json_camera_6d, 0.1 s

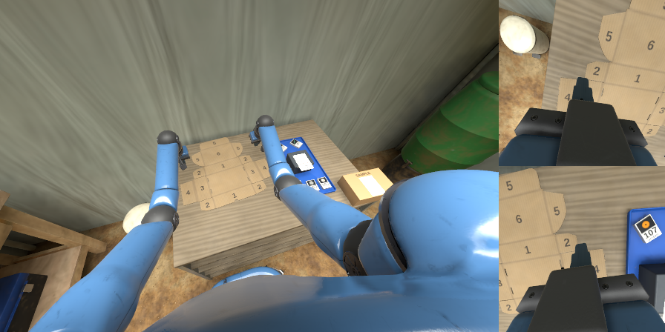R 36 -131 951, -15 26 95, 93 -29 23, 0. L -342 -13 862, -9 41 91, 93 -29 23, 0. Base. Head -17 52. Camera 1606, 0 -62 -79
{"right": {"position": [0.036, -0.131, 0.951], "rotation": [-0.331, -0.922, 0.201, 0.932, -0.285, 0.225], "gripper": 0.000}, "left": {"position": [-0.342, -0.013, 0.862], "rotation": [-0.356, -0.866, 0.350, 0.930, -0.291, 0.226], "gripper": 0.000}, "base": [0.000, 0.000, 0.000], "head": [-0.298, 0.907]}

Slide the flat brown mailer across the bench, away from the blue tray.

{"right": {"position": [0.036, -0.125, 0.961], "rotation": [-0.331, -0.920, 0.210, 0.932, -0.283, 0.228], "gripper": 0.000}, "left": {"position": [-0.343, -0.008, 0.872], "rotation": [-0.356, -0.863, 0.358, 0.930, -0.289, 0.229], "gripper": 0.000}, "base": [0.000, 0.000, 0.000], "head": [-0.298, 0.907]}
